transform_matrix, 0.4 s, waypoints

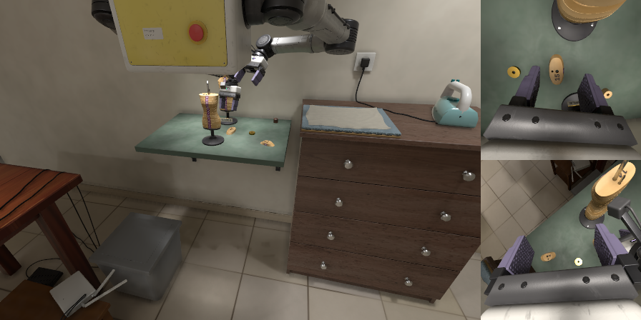R 392 -61 1112, -63 38 -68, 52 86 0, 94. L 459 51 959, -34 9 -94, 26 97 0, 60. Base. Camera -642 -305 1340, 83 23 -51, 25 -97 -3
right matrix: -0.581 0.517 -0.628 0.392 0.349 0.856 0.382 -0.061 0.735 0.003 -0.678 1.112; gripper: 0.094
left matrix: -0.904 0.257 -0.343 0.459 0.242 0.966 0.088 0.051 0.354 -0.003 -0.935 0.959; gripper: 0.060
base: 0.000 0.000 0.000

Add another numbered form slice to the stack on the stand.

right matrix: -0.581 0.518 -0.628 0.392 0.349 0.856 0.383 -0.061 0.735 0.004 -0.678 1.112
left matrix: -0.871 0.279 -0.405 0.470 0.252 0.960 0.120 0.046 0.422 0.002 -0.907 0.891
